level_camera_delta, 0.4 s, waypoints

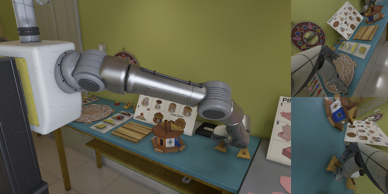R 382 621 983, 33 88 33, -70 -1 72, 10, tips 17 32 123, 18 70 123, 7 47 80, -11 44 71. L -509 428 1328, 0 100 0, -91 0 -42, 104, tips 9 10 133, 25 -112 135, 6 -113 135, -11 -113 131. Base. Camera 650, -1 33 94, 100 3 0

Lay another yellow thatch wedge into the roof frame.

R501502500500500500499t500502499i500499500m500500500r500500500 L500500500500500500500t500500500m500500500
